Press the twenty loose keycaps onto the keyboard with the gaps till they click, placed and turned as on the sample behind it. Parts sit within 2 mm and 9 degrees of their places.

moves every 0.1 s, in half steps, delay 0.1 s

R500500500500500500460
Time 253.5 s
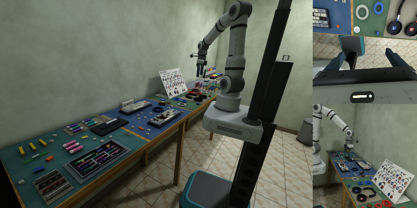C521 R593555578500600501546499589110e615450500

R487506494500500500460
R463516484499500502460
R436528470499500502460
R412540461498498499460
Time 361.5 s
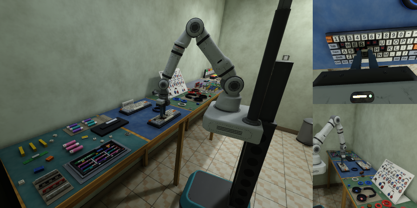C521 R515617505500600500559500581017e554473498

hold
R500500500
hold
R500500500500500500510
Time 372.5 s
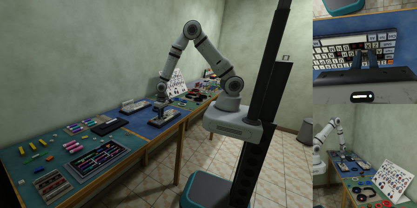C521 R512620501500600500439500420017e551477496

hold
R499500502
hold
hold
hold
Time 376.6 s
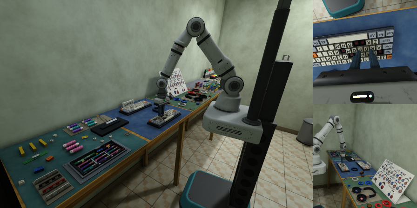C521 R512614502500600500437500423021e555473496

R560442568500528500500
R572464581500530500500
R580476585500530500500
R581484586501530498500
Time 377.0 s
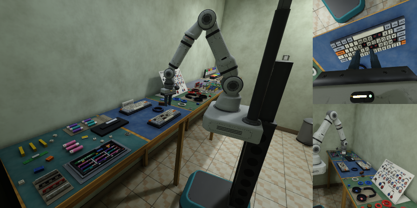C521 R524600515499600500423499436025e571462501

R580486588501530498500
R575486581501528498500
R567486572501524498500
R551490555501516498500
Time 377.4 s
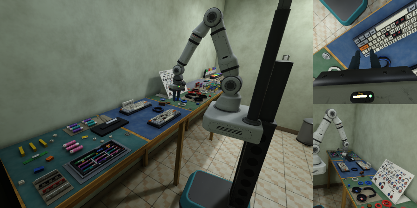C521 R543596534499600500410499457025e583458508

R532494539501508498500
R515498519
R505500507
R500500500500500500500
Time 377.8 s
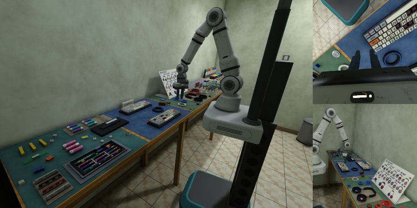C521 R549595541500600500408500462025e588457511

R500500500
hold
hold
B495500506
B486500518
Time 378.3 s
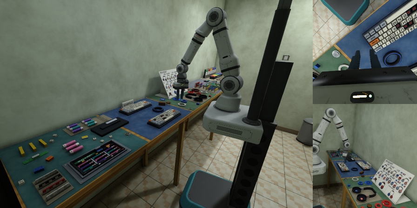C521 R549595541500600500408500462025e588457511

B476499534
B467499549
R500500497 B460499563
B453498578
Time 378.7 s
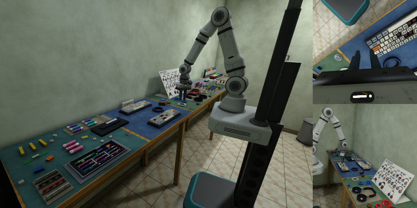C521 R555595533500600500410500457025e595457505

B449498589
R501498499 B447498597
B447497603
R499500498 B448496607
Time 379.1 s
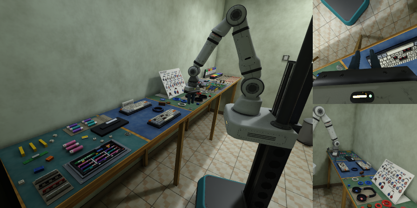C521 R567595513500600500417500444025e611457492

B452495605
B458495596
B464494586
B472493569
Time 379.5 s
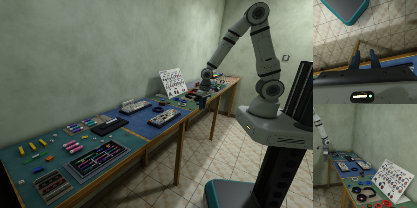C521 R581595490500600500430500429025e628457478

R499500503 B482493549
R497502503 B492493528
B499491514
B503491510
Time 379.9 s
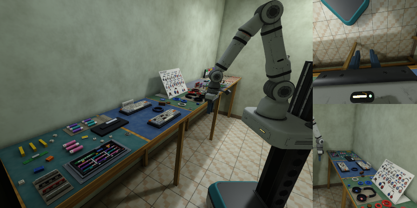C521 R588595477500600500439500421025e636457470

B507491512
B512491517
B516491522
B519492528
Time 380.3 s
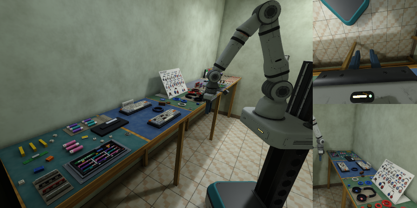C521 R584595477500600500439500421025e632457470

B523493535
B527493542
B530494550
B533495556
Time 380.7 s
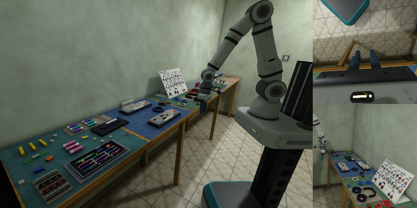C521 R576595476500600500439500420025e622457469

B537497561
R499500498 B540499564
B543500565
B546501565
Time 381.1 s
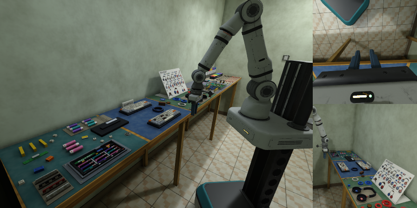C521 R559595468500600500445500417025e607457465

B549503566
B551505566
B553506565
B554507561
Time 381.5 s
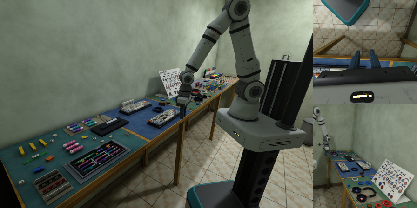C521 R539595454500600500454500411025e588457456

B555508557
B555509554
B557511550
B557511543
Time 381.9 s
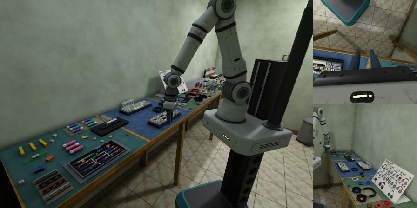C521 R519595435500600500466500406025e567457443

B557511537
B556511531
B555511527
B554511525
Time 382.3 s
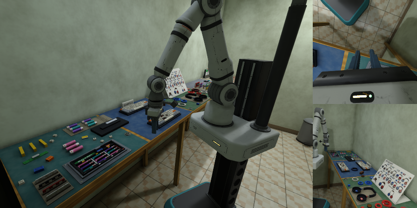C521 R502595415500600500477500403025e547457427

B553512525
B552512525
B550512525
B547512525
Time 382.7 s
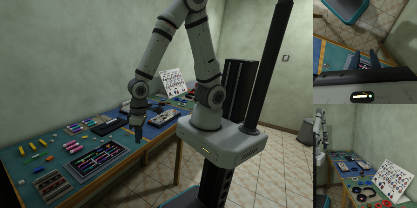C521 R485595395500600500487500401025e528457411

B545513523
B543514521
R500500500 B540514519
B537514518
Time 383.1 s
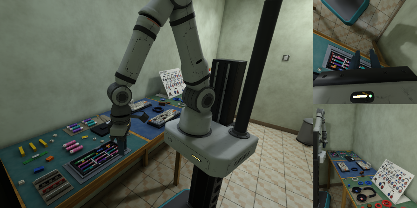C521 R471595373500600500497500400025e514457396

B534514515
R499500502 B531515511
B527515509
B524515507
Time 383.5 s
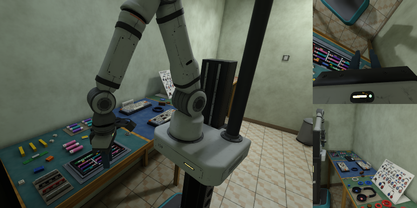C521 R462595357500600500504500400025e503457382

B520516504
B516516501
B512517498
B509517494
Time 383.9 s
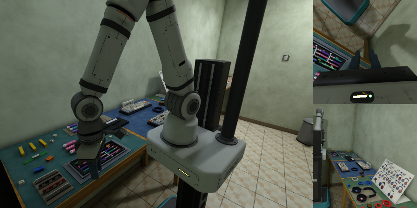C521 R457595346500600500509500400025e497457374

B505517492
B501517491
R502498501
hold
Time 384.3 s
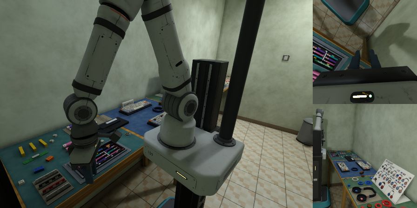C521 R454595343500600500510500400025e494457371

hold
hold
hold
hold
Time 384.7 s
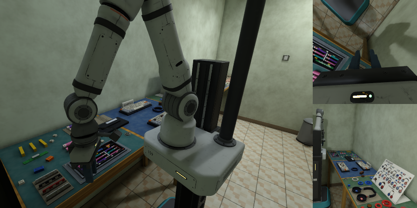C521 R454595343500600500509500400025e495457371

B500500500
E489500
E463500
E429500
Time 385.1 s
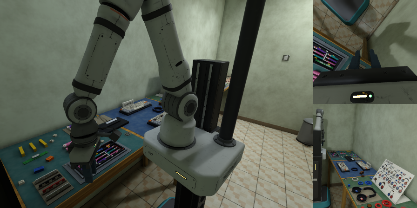C521 R454595343500600500509500400025e494457371

E396500
E374500
E366500
E374500
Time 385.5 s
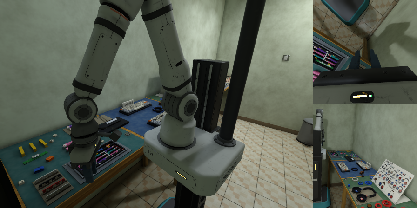C521 R454595343500600500509500400025e495457371

E398500
E433500
hold
hold
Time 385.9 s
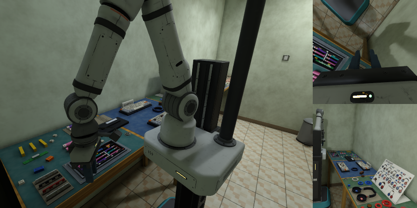C521 R454595344500600500509500400025e495457371

hold
hold
hold
hold
R480504506500502500500
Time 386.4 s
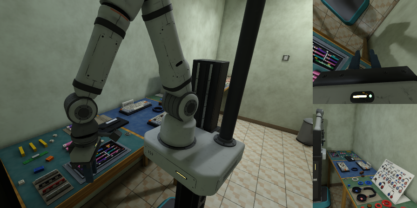C521 R454595344500600500509500400025e495457371

R456508512500506500500
R434512516501520497500
R423514520500538496500
R413516523500560496500
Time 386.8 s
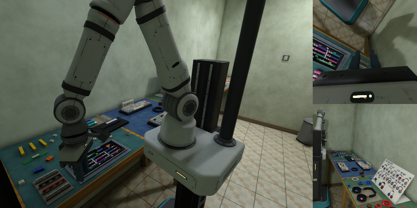C521 R444597346501600500498500400025e489459371

R407518526499578494500
R407518524499586494500
R407518524497588495500
R407518524495590496500
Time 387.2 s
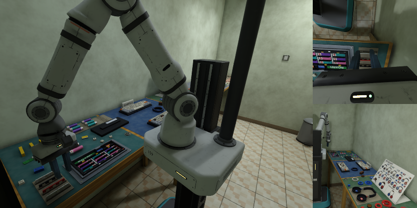C521 R425601352505600497445500417025e475466373

R405518525495590496500
R405518525494590497500
R407518524494588497500
R407518524493588499500
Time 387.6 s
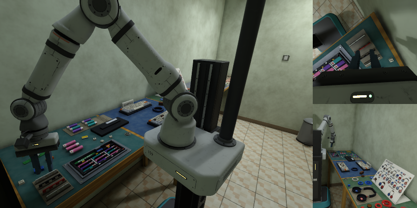C521 R405605358504599489405500469025e462474377

R407518524494590501500
R407520524492590502500
R411522524492586502500
R423532522495574503500
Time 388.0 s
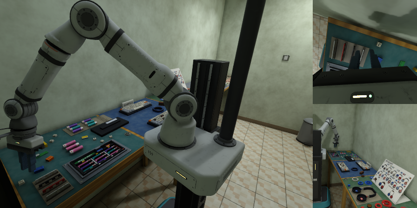C521 R388608362496599484403500525025e453483382

R442538515497560504500
R468540508497538504500
R488534504499520503500
R499520503
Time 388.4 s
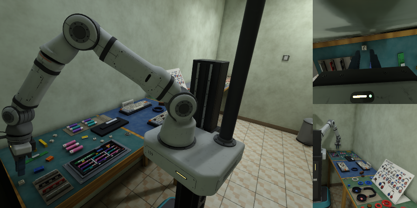C521 R375617366487598484424500565025e446491383

hold
hold
hold
R503516496
R505532493
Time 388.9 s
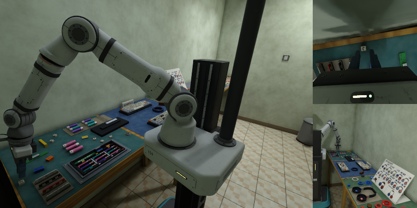C521 R375618366486598485425500566025e445492383

R503538492
R499532494
R498522496
R499510498
